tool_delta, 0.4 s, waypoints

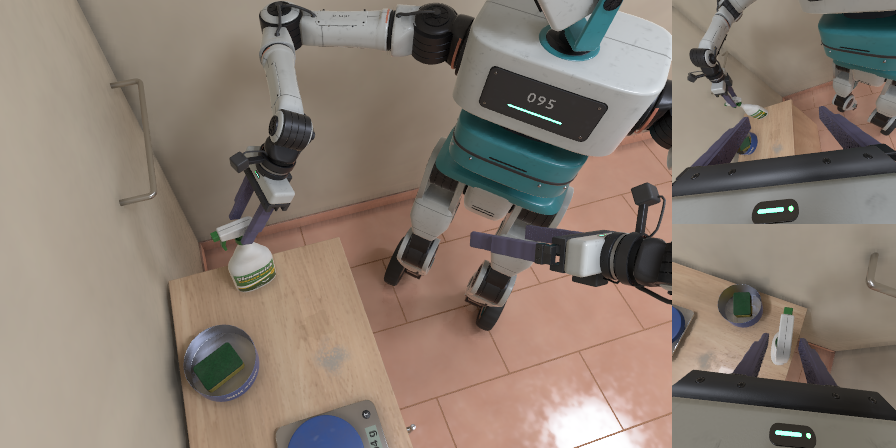R -186 835 498, -44 87 -23, -47 0 88, 56. L 285 665 380, -54 65 54, 84 42 34, 128. Camera 1089, 1 86 52, 100 -1 0

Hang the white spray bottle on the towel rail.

R499499502500500500460
